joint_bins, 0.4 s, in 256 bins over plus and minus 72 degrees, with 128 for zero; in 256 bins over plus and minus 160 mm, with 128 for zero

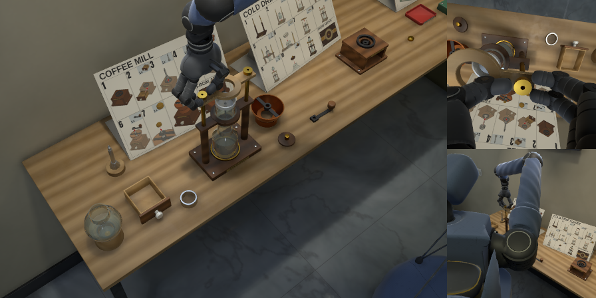R joints 115 8 -132 67 -63 37 94, 968 -69 1097, 0 0 -100, 58 81 0, 26, tips 0 -25 158, 15 24 160, -15 24 160. Torso joints 754. Base. Camera 706 772 2059, 14 -58 -81, -97 -24 0

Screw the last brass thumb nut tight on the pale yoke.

135 122 109 133 151 139 58 42 128 128 128 128 128 128 128 127 128 128 128 128 128
